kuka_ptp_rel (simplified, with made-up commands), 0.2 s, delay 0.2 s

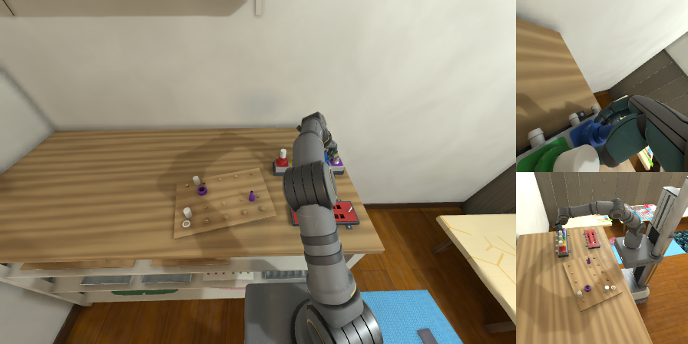R joints -22 43 -42 72 -5 54 64, 596 -127 66, 0 0 -100, 37 -93 -1, 35, tips 14 14 105, 21 61 105, 6 62 105. Torso joints 449. Base. Camera 21 157 583, 70 -2 -72, -3 -100 0

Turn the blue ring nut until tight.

PTP_REL {A1 19.47, A2 -2.18, A3 19.34, A4 0.44, A5 12.76, A6 -2.01, A7 -36.26}
GRIP(38.0)
SET_thumb({thumb_x -1.0, thumb_y 1.0, thumb_z 0.0})
SET_index({index_x -1.0, index_y 0.1, index_z 0.0})
